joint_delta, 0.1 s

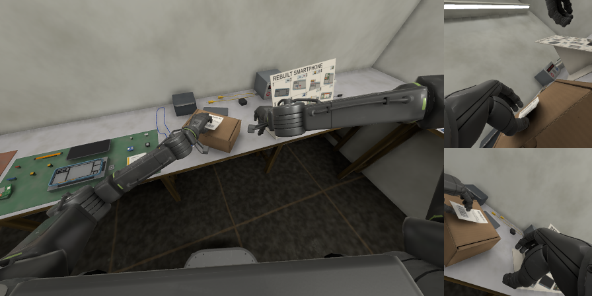R joints 118 48 -126 128 39 -64 99, 522 -159 173, 26 0 -97, 97 0 26, 49, tips 13 9 105, 17 71 105, 4 71 105, -10 72 102, -23 73 92. L joints 42 32 -59 105 -6 -39 58, 608 26 108, 61 -28 -74, -67 32 -67, 20, tips 13 -22 104, 17 -54 105, 3 -55 105, -11 -54 101, -23 -56 92. Torso joints 675. Base. Camera 130 -5 539, 63 -4 -78, -6 -100 0

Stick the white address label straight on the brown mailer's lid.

R500500500500500500500501t500500500i500501500m500500500l500500500 L500500500501500500500509t499507501i500497500m500499500r500497501l500498500 B500500500
